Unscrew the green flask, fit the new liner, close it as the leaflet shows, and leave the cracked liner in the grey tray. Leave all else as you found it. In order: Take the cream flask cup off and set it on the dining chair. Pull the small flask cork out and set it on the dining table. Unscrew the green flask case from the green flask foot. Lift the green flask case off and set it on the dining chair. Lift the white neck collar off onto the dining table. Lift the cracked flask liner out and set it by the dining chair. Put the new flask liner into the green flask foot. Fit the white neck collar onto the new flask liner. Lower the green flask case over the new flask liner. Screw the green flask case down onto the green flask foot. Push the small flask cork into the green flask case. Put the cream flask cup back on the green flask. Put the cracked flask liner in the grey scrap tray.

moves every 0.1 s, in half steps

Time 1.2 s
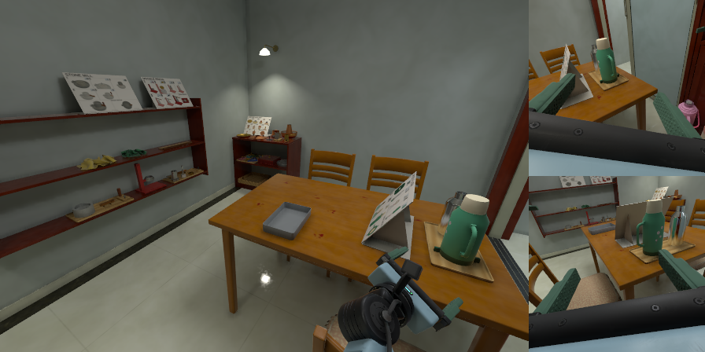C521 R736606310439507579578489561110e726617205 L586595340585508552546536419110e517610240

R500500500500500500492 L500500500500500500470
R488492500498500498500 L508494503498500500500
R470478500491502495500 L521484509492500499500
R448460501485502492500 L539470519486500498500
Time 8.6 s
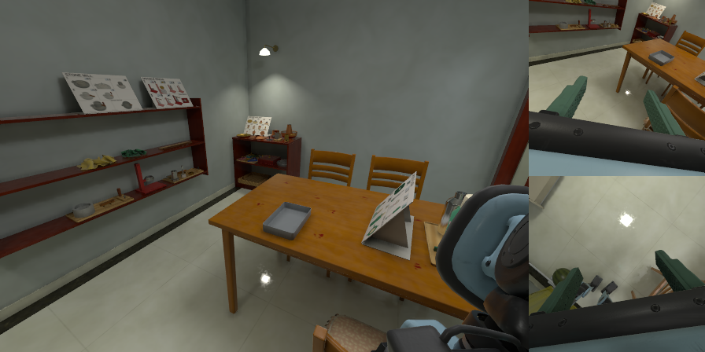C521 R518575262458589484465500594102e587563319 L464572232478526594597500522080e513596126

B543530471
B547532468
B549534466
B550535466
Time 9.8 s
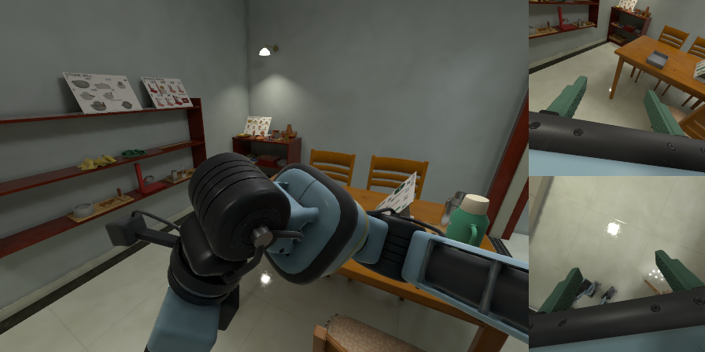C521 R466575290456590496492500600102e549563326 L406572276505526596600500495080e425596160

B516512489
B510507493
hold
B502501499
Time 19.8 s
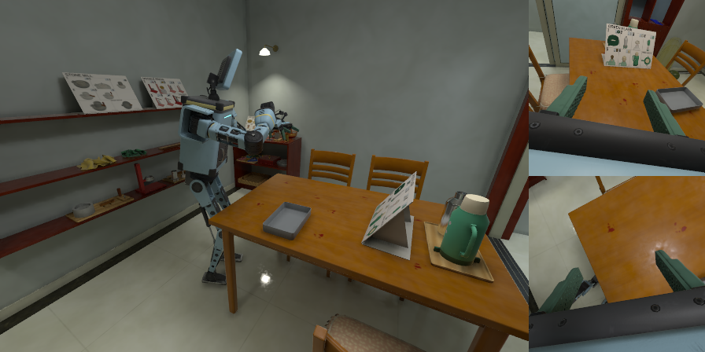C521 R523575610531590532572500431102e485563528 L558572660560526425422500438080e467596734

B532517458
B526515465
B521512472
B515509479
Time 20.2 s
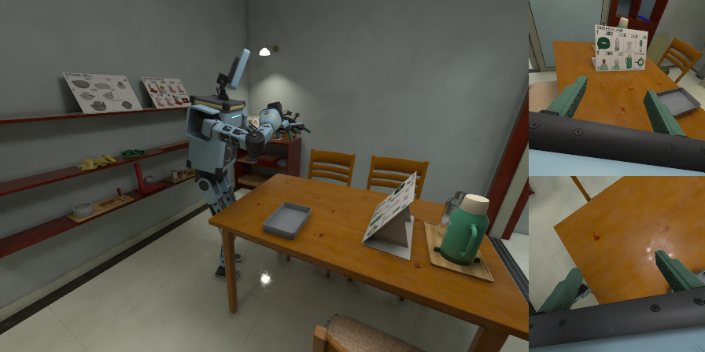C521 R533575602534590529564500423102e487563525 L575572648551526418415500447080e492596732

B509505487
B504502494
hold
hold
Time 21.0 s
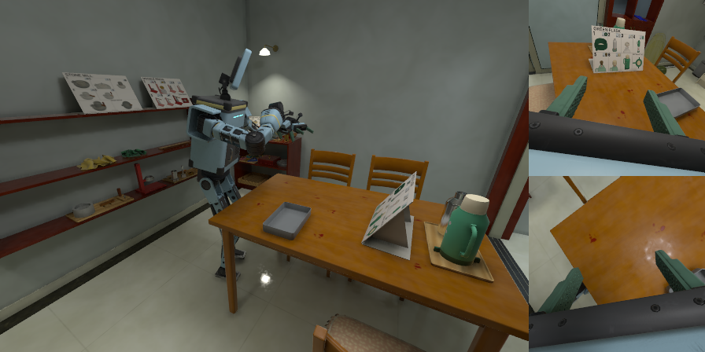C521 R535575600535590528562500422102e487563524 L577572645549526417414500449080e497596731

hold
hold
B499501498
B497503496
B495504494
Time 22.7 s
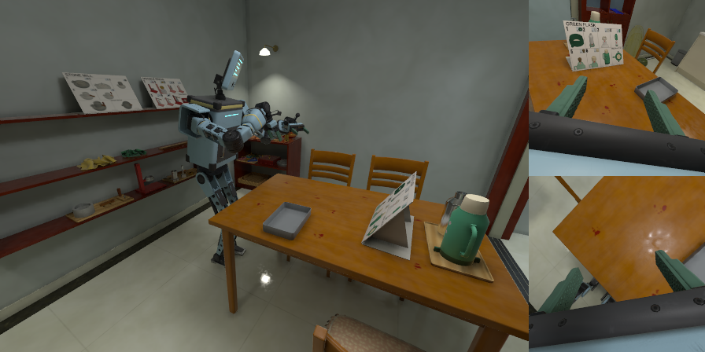C521 R517575604539590521547500412102e457563538 L566572640533526409406500466080e503596739

B477523468
B476524466
B476525465
B475526463
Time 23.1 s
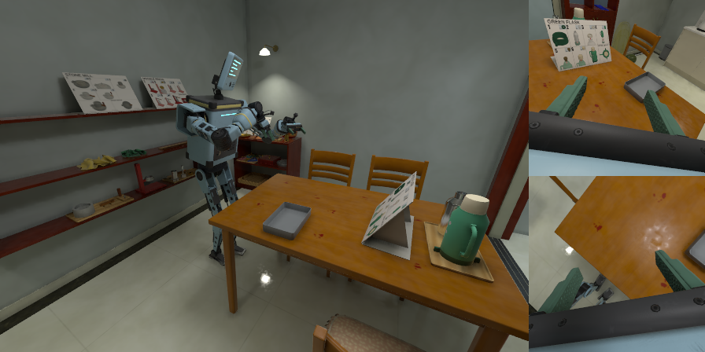C521 R506575609541589517537500407102e440563548 L559572639523526406403500476080e507596744

B473527461
B472529459
B471530458
B470531456
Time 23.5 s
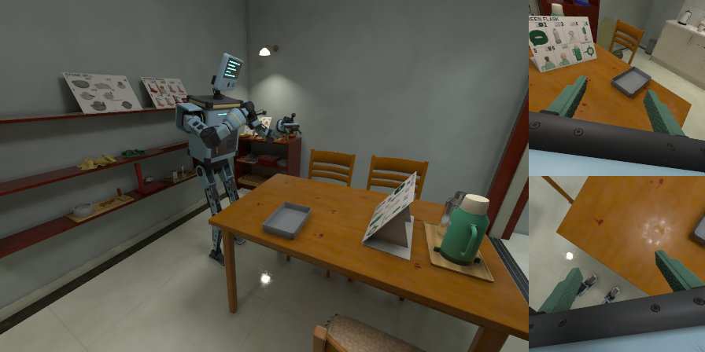C521 R495575615543589511525500403102e422563563 L551572638511526404401500488080e513596749

B469532455
B468533454
B467534453
B466535451
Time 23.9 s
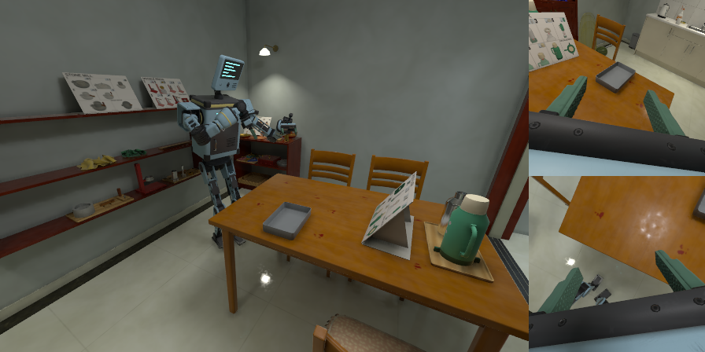C521 R482575623544589505511500401102e403563582 L542572638497526404400500503080e520596754

B466536449
B465537448
B464538448
B464538447
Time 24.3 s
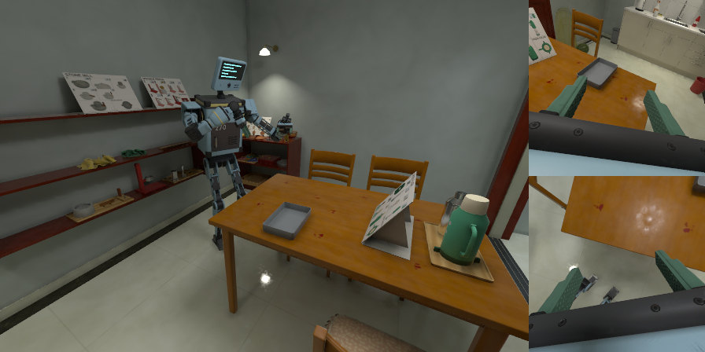C521 R471575635545589498495500400102e386563607 L532572640482526405402500519080e528596758

B464539446
B463540445
B462540445
B462540444
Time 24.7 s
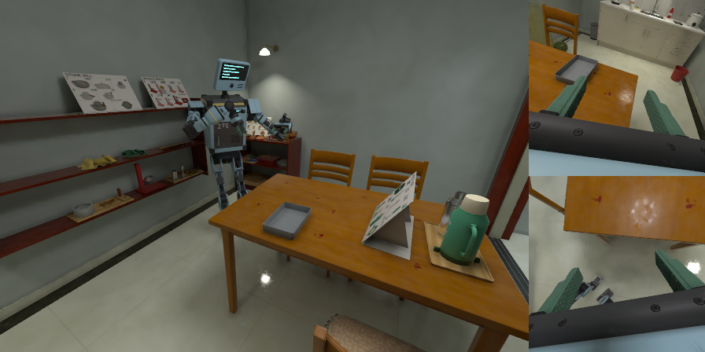C521 R461575649544589490478500403102e372563636 L522572644466526410406500535080e538596760

B461541443
B461542442
B461541442
B461541442
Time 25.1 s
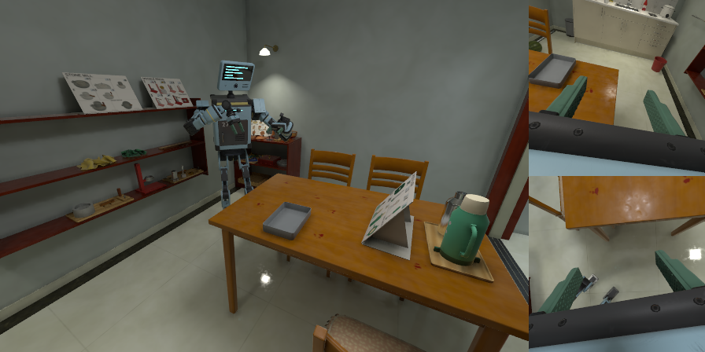C521 R452575666541589482461500408102e363563668 L511572650450526417414500551080e548596761

B460543441
B460543441
B460543441
B460543441
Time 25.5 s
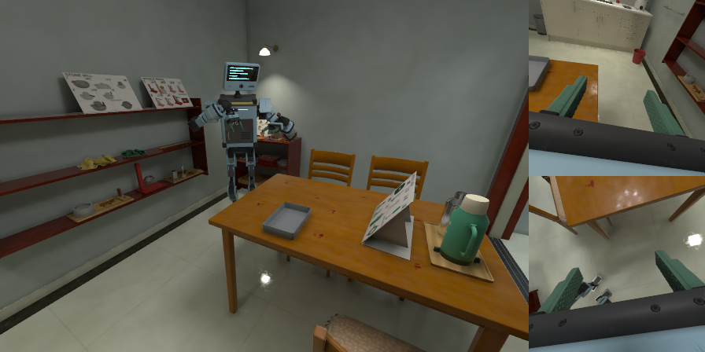C521 R447575684537589475445500417102e360563702 L503572658436526428425500566080e559596760

B460542441
B460542441
B460542441
B460542441
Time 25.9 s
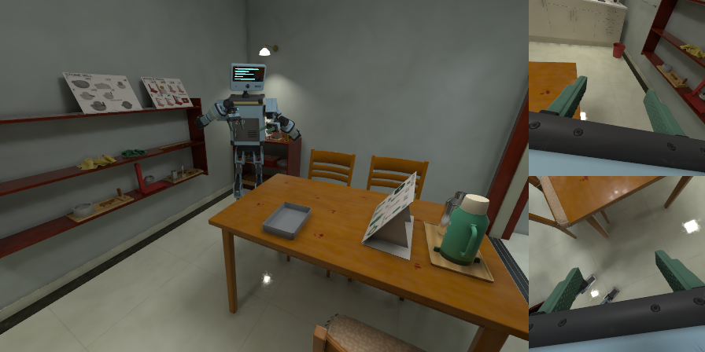C521 R445575703532589469430500428102e363563737 L495572667424526440438500579080e569596757

B460543441
B461542442
B460542442
B461541443
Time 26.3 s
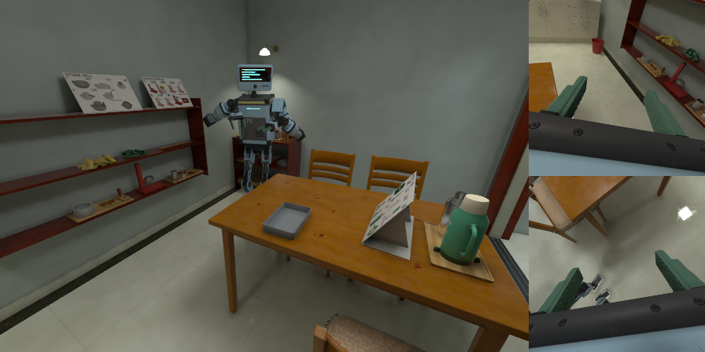C521 R448575721526589464419500442102e372563770 L490572677415526455453500588080e579596753

B461541443
B462541443
B462540444
B463540445
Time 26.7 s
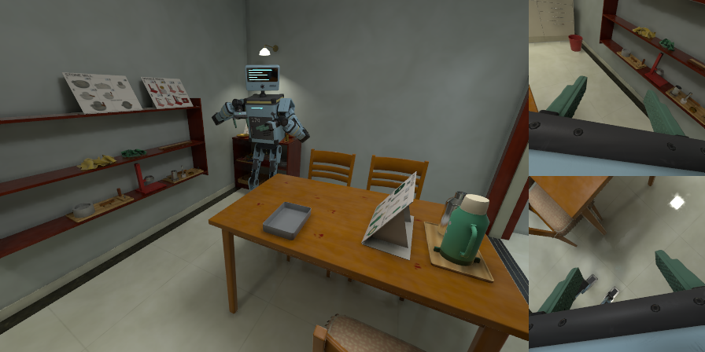C521 R452575739519589460410500457102e387563799 L486572688408526471469500595080e587596747

B464539447
B464538447
B465536448
B466536450
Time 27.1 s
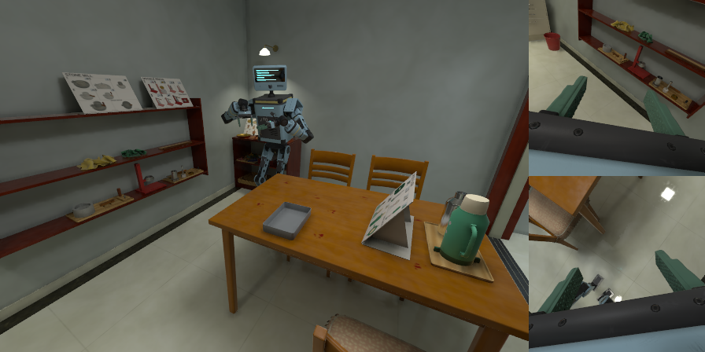C521 R459575754512589457404500472102e405563824 L484572698405526486485500599080e594596740

B466536450
B466535451
B467533453
B469532455
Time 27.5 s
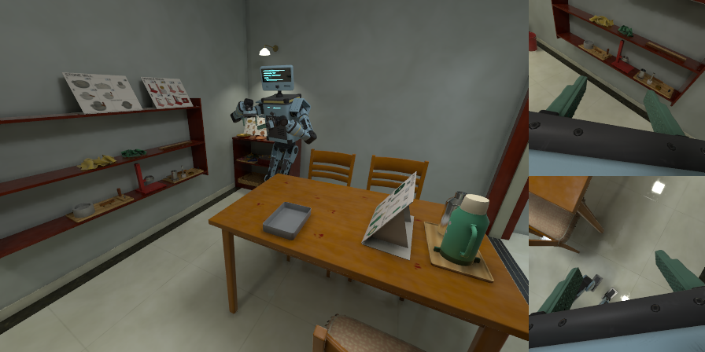C521 R468575767506589456401500487102e425563845 L485572708403526500500500600080e599596733

B470531456
B471531457
B472530459
B472528461
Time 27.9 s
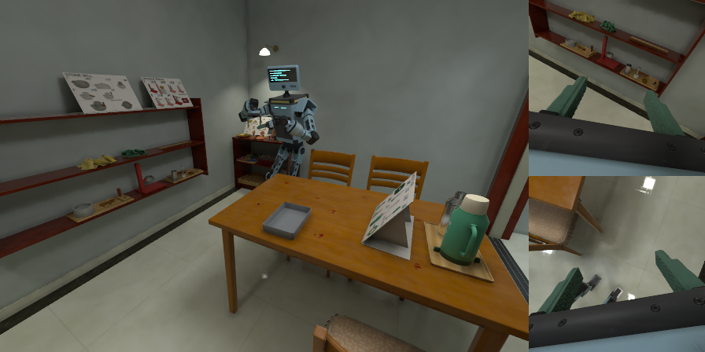C521 R477575776500589455400500500102e445563860 L486572716404526513513500599080e603596726

B474526462
B475525464
B476524466
B477524467
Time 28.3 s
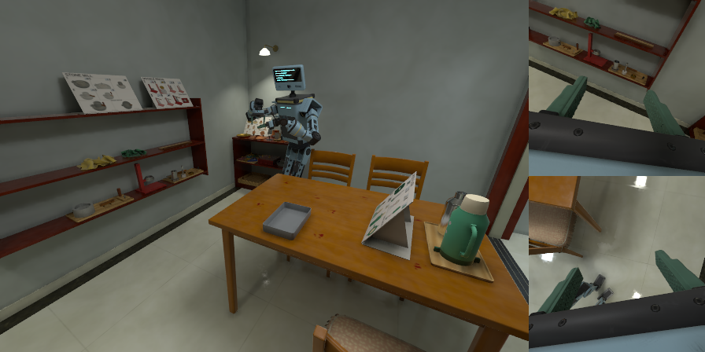C521 R485575784495589456401500511102e463563871 L487572723406526523524500597080e605596720

B478523468
B480520471
B481519473
B482518474
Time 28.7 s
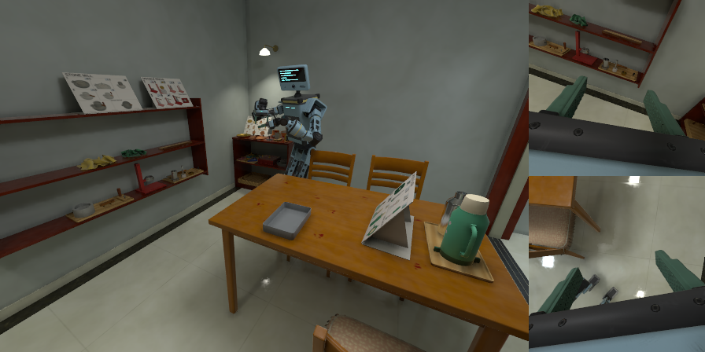C521 R493575789491589456402500519102e479563878 L490572728409526531532500595080e606596714

B484516476
B485515478
B486514481
B487512483
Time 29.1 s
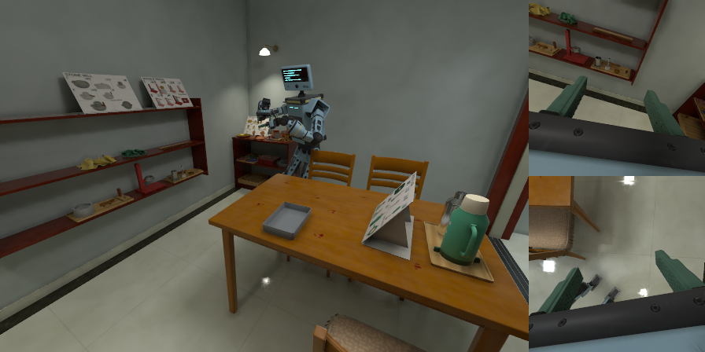C521 R499575792489590457403500526102e491563882 L491572732411526537538500592080e607596710

B489510485
B491509486
B492508488
B493507491
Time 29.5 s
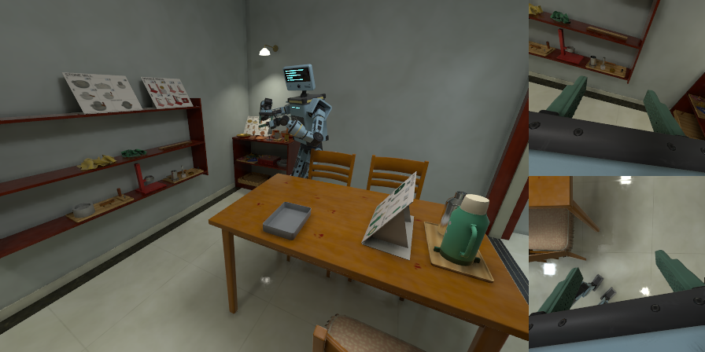C521 R502575794487590457404500530102e499563884 L492572734412526541542500591080e607596708

B495505493
B497503495
B498502497
hold
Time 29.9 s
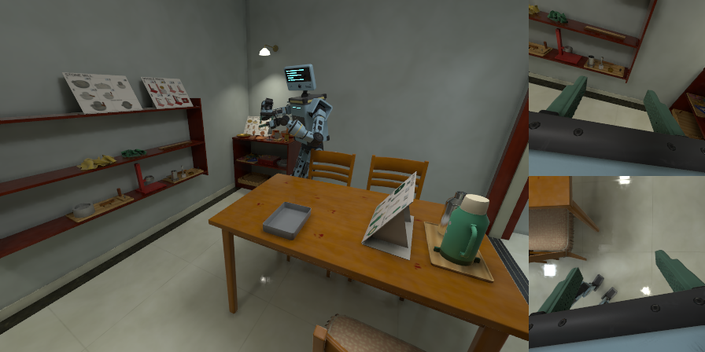C521 R503575795486590458405500531102e502563885 L493572735413526542543500590080e607596707

B499501500
B497502500
B495504499
B493506499
